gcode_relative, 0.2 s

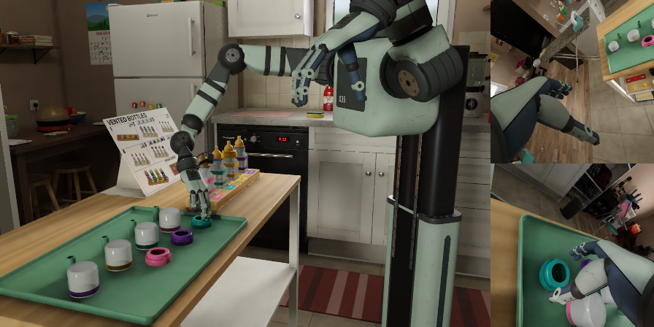R 494 -147 47, 0 -1 -100, -17 99 0, 73, tips 12 -3 104, 20 82 105, 5 83 106, -8 34 55. L 387 409 395, 0 0 -100, -100 0 0, 81, tips 13 10 103, 18 -89 104, 3 -90 105, -11 -90 102. Base. Camera 667 977 442, -25 -94 -23, -96 26 -1

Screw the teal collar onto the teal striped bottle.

T1 G91 G1 X0.2 Y-1.2 Z-0.4 A0.0 B0.0 C0.0 S73.4
